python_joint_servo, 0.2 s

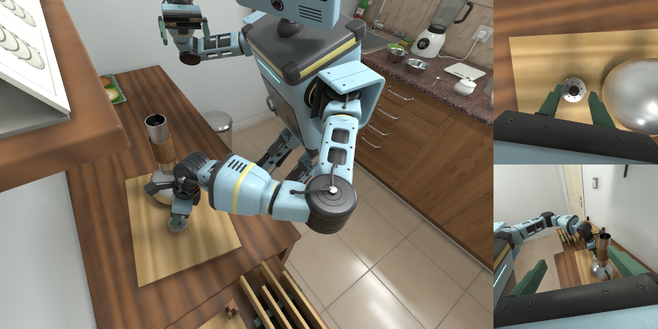R joints 93 32 -24 121 -79 74 -5, 414 -55 437, 11 94 -32, 99 -9 7, 110. L joints 109 55 -90 103 74 -68 -147, 574 277 88, 33 -11 -94, -30 -95 1, 48. Torso joints 408. Base. Camera 548 673 713, -29 -60 -75, -92 39 5
right.servo_j([1.625, 0.557, -0.421, 2.115, -1.378, 1.287, -0.083])
right.gripper.move(0.110)
left.servo_j([1.902, 0.957, -1.563, 1.791, 1.285, -1.183, -2.560])
left.gripper.move(0.048)
torso.move(0.408)
base.move(0.000, 0.000, 0.000)

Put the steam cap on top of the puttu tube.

left.servo_j([1.900, 0.956, -1.563, 1.791, 1.283, -1.181, -2.559])
